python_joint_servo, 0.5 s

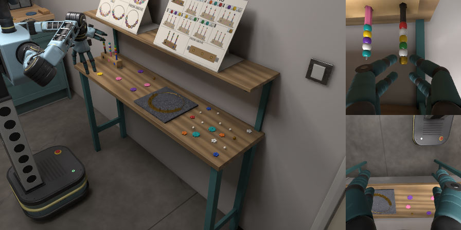R joints 64 110 -27 135 125 -109 -54, 251 -351 1071, 0 0 -100, 0 100 0, 112, tips 19 -66 131, 19 66 131, -19 66 131, -19 -66 131. L joints 67 48 -71 108 -155 61 153, 645 168 972, 87 -8 -48, 9 100 0, 20, tips 19 18 132, 19 -19 131, -19 -18 131, -19 19 131. Torso joints 632. Base. Camera -286 -1594 1706, 54 61 -58, 75 -66 1
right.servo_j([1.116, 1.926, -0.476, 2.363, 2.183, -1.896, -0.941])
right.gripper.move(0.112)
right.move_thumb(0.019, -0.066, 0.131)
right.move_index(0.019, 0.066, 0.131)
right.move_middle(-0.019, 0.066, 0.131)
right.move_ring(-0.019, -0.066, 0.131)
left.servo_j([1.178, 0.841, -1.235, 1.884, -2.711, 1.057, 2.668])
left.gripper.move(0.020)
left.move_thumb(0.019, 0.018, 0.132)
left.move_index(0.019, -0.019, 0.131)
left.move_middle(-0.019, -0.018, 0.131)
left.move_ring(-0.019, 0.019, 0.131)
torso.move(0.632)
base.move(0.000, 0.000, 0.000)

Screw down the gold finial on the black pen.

right.servo_j([1.118, 1.928, -0.478, 2.363, 2.183, -1.895, -0.943])
left.servo_j([1.169, 0.804, -1.228, 1.884, -2.776, 1.141, 2.733])
left.gripper.move(0.000)
left.move_thumb(0.019, 0.009, 0.131)
left.move_index(0.019, -0.009, 0.131)
left.move_middle(-0.019, -0.011, 0.131)
left.move_ring(-0.019, 0.011, 0.131)
